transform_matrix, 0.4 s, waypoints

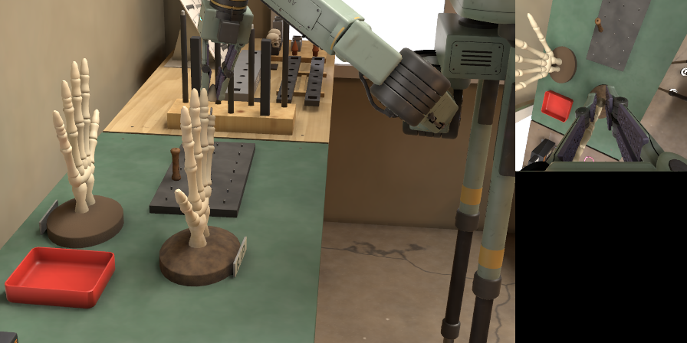R 636 188 1093, 20 -6 -98, -92 -35 -17, 14. Base. Camera 386 1456 1491, 12 -91 -40, -99 -14 1
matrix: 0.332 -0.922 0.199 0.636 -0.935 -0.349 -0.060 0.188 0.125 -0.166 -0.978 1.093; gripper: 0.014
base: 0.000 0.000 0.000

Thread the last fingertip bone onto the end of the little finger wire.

matrix: 0.338 -0.919 0.203 0.635 -0.932 -0.356 -0.062 0.196 0.130 -0.168 -0.977 1.081; gripper: 0.007
